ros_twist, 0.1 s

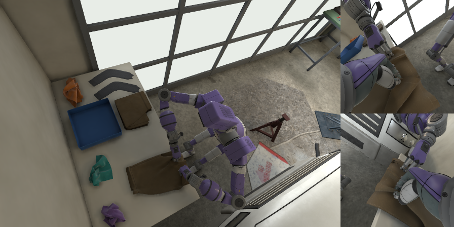R 377 0 16, 1 5 -100, 8 100 5, 1, tips 17 46 119, 20 61 124, 4 62 125, -13 59 122. L 380 141 22, -1 7 -100, -4 100 7, 0, tips 14 -45 122, 20 -55 125, 3 -55 125, -13 -49 122. Base. Camera 790 240 1469, -33 -36 -87, -88 45 15

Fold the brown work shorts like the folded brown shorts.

right_twist: {linear: {x: -0.001, y: -0.011, z: 0.001}, angular: {x: 0.00, y: 0.00, z: 0.00}}
right_gripper: {position: 0.000}
right_thumb: {thumb_x: 0.000, thumb_y: 0.000, thumb_z: 0.000}
right_index: {index_x: 0.000, index_y: -0.012, index_z: -0.006}
right_middle: {middle_x: 0.000, middle_y: 0.000, middle_z: 0.000}
right_ring: {ring_x: 0.000, ring_y: 0.000, ring_z: 0.000}
left_twist: {linear: {x: 0.000, y: 0.000, z: 0.000}, angular: {x: 0.00, y: 0.00, z: 0.00}}
left_gripper: {position: 0.000}
left_thumb: {thumb_x: 0.000, thumb_y: 0.000, thumb_z: 0.000}
left_index: {index_x: 0.000, index_y: 0.000, index_z: 0.000}
left_middle: {middle_x: 0.000, middle_y: 0.000, middle_z: 0.000}
left_ring: {ring_x: 0.000, ring_y: 0.000, ring_z: 0.000}
cmd_vel: {linear: {x: 0.000, y: 0.000}, angular: {z: 0.00}}
